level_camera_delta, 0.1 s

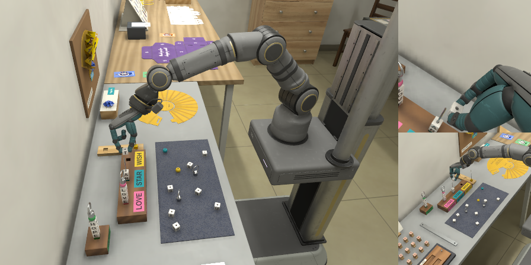R -180 532 615, 6 94 -34, -99 0 -16, 5, tips 13 25 104, 14 47 106, 6 37 53. Camera 665, 3 60 80, 100 -5 0

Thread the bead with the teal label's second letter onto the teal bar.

R499499499500501500495t502512497i502488496m500500500
